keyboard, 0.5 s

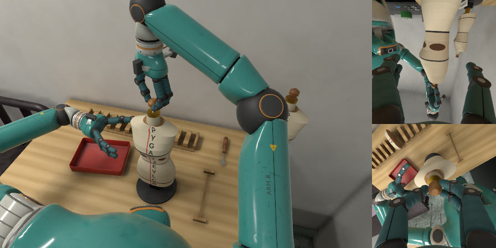R -67 426 516, -1 100 0, 74 1 -67, 19, tips 0 -18 145, 12 18 146, -12 18 146. L -161 589 540, 94 0 -35, 35 -1 94, 126, tips 0 75 145, 12 -74 147, -12 -74 147. Base. Camera 834, 3 70 71, 100 -5 0

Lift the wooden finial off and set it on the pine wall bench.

R> d38 r8 s40 i2 e7 j5 x15
